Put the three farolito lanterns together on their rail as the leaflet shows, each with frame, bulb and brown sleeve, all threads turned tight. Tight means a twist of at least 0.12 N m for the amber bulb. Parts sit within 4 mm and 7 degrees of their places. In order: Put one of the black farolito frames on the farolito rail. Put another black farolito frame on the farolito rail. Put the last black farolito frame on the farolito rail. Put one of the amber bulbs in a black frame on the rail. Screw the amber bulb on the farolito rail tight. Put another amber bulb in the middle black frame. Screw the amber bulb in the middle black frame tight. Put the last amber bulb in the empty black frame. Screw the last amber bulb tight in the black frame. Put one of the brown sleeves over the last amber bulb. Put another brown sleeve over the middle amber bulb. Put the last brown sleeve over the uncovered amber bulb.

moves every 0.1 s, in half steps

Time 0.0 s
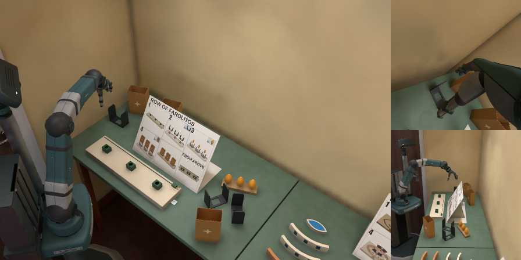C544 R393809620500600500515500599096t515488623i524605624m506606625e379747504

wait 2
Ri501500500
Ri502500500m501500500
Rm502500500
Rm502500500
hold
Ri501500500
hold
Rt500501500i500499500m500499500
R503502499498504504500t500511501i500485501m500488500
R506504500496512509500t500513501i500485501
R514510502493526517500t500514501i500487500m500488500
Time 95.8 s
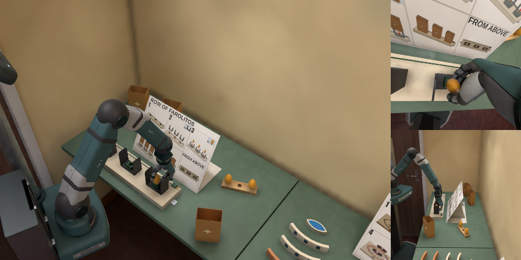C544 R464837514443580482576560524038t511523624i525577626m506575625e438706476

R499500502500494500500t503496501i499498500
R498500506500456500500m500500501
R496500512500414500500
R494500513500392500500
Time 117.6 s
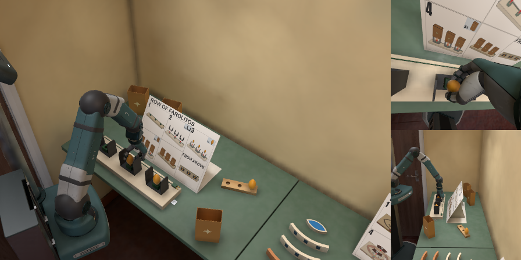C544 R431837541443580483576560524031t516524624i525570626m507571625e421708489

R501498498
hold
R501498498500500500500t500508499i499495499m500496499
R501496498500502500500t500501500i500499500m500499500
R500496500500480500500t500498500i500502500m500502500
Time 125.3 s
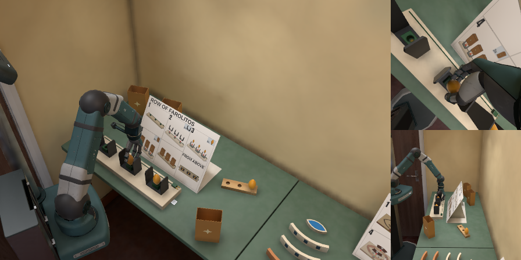C544 R430836541468580449542560568039t516521624i525574626m507576625e420710492

R489500504500394500500t500505500i499494500m500495500
R493500499500430500500m500495500
R498500499500478500500i499494500m500499500
R504500498500542500500i499498499m500498499
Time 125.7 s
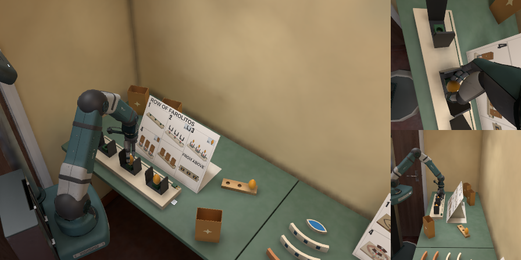C544 R430837542495580440507560580034t516523625i524570626m506573626e418711494

R511500496500590500500t500508498i499495498m500495498
R512500494500612500500t501514496i499493498m500492497
R512500492500616500500t501515496i499492498m500491497
R509498489500616500500
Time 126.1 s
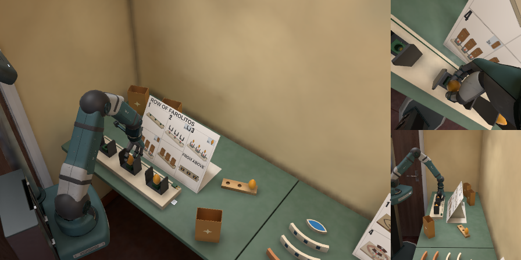C544 R430837542454580462562560551031t516525624i525570625m507573625e420710491

R508498486500608500500t500510498i499494499m499493499
R506498489500570500500t500503500i499498500m500498500
R502498494499522502500t499499500i500501500m500501500
R497498500499458502500t499497500i500503500m500503500
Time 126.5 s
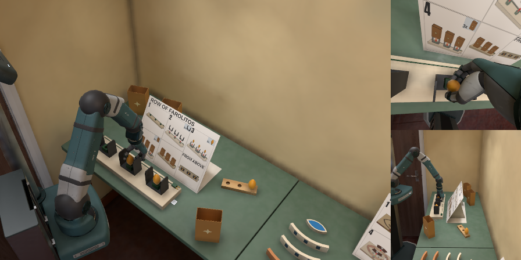C544 R431837541443580481576560525035t516523624i525572626m507574625e421708489

R495500506500410500500
R494500508500386500500
R489500507500384500500m500499500
R488500506500386500500
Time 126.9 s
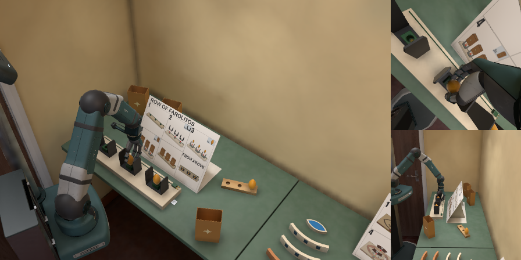C544 R430837541468580449542560568038t516522624i525574625m507575625e420710492

R489500504500394500500t499505500i499494500m500495500
R494500501500430500500t499504500m500499500
R498500499500478500500t500504500i499494500
R504500498500540500500i499498499m500498499
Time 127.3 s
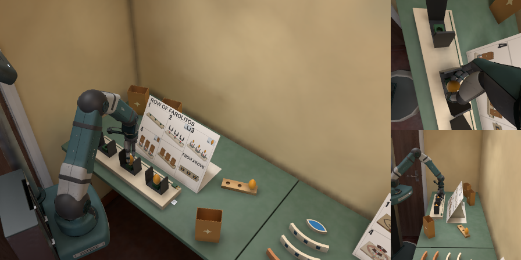C544 R430837542495580440507560580034t515524625i524571626m506574626e418711494

R510500497500590500500t500508498i499496499m500494498
R512500494500612500500t501510497i499495498m500493498
R512498492500614500500t501511498i499494499
R509498489500612500500t500511497m499493498
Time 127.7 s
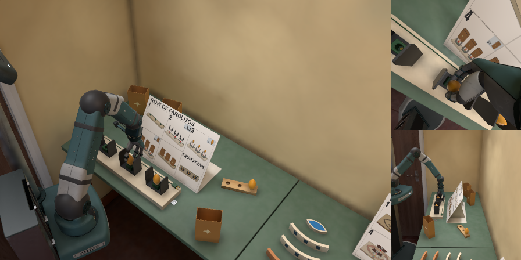C544 R430837542458580457555560558032t516525624i524571625m507573625e420710491

R508498486500606500500t500512497i499492498m499492498
R506498489500568500500t500513497m499491498
R503498493499526502500
Rm500492498
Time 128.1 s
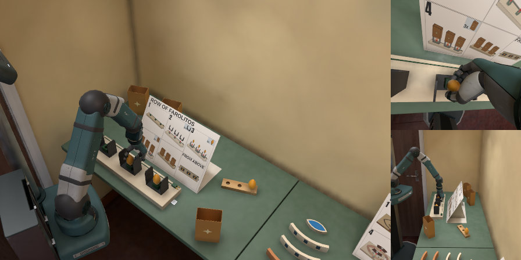C544 R431837542443580483577560523031t517525624i525571625m506572625e421708489

R501498496
Rt499510498i499494499m500494499
R501498496500500500500t500503500i499498500m500498500
R501498496500494500500t500499500i500501500m500501500
R500498500500456500500t500497500i500503500m500503500
R496500505499412502500
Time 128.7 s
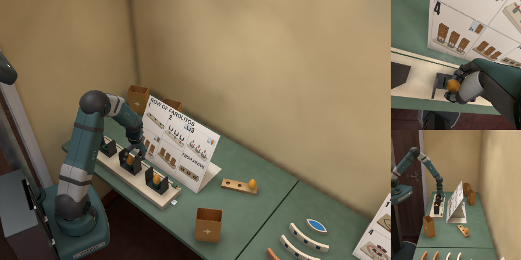C544 R431837541447580472570560538037t517523624i525574625m506575625e421708489

R491500508499390502500
R489500507500386500500m500499500
R491500505500384500500
R490500503500392500500t498505500i499495500m500495500
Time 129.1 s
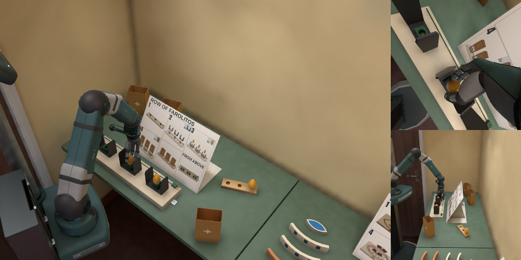C544 R430837541485580441520560577038t517522624i525574625m506575626e419711493

R493500502500430500500m500499500
R497500500500478500500i499494500
R504500498500542500500t500503499i499498499m500497499
R511500496500590500500t500508498i499496499m500494498
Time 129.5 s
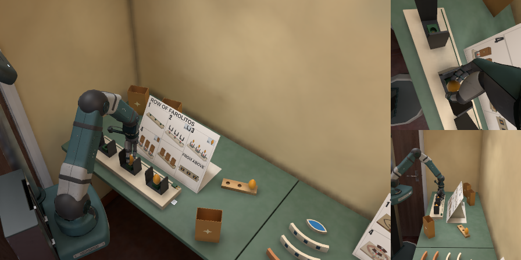C544 R430837542485580442520560577033t515524624i524571625m506574625e418711494

R512500494500612500500t501510497i499495499m500493498
R512498492500616500500t501510498
R509498489500616500500t501511497i499493498m500493498
R508500486500608500500t501509498i499495499m500494499
